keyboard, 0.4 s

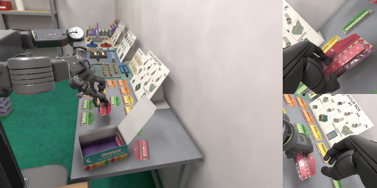R -193 442 795, 3 100 5, 67 -6 74, 11, tips 13 28 104, 20 52 105, 5 52 105, -9 34 55, -18 33 50. L -192 587 876, 16 99 3, -97 17 -16, 8, tips 14 -23 91, 16 -51 92, 6 -36 55, -8 -33 50, -18 -33 45. Base. Camera 643, 3 49 87, 100 -6 0

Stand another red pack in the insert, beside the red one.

R> a24 r51 w60 e17 z2 L> a6 r36 w17 k1 e18 l18 x8 index 0 -1 0 middle 0 -1 -1 little 0 -1 -1
